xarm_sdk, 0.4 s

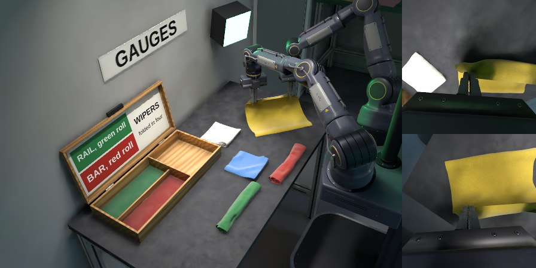R 456 -241 113, -4 5 -100, 70 71 1, 2. L 584 -115 111, -4 4 -100, -70 -71 0, 2. Base. Camera -94 1193 1068, 48 -63 -62, -82 -56 -7
right.set_servo_cartesian([456.3, -240.6, 113.2, 179.4, -3.7, 135.6])
right.set_gripper_position(19)
left.set_servo_cartesian([583.8, -114.9, 110.5, -179.9, 3.6, -44.7])
left.set_gripper_position(18)
base.move(0.0, 0.0, 0.0)

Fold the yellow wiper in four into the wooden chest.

right.set_servo_cartesian([470.5, -261.9, 142.6, 179.8, 4.1, 135.3])
right.set_gripper_position(8)
left.set_servo_cartesian([600.7, -133.4, 140.3, -179.6, -3.8, -44.8])
left.set_gripper_position(6)
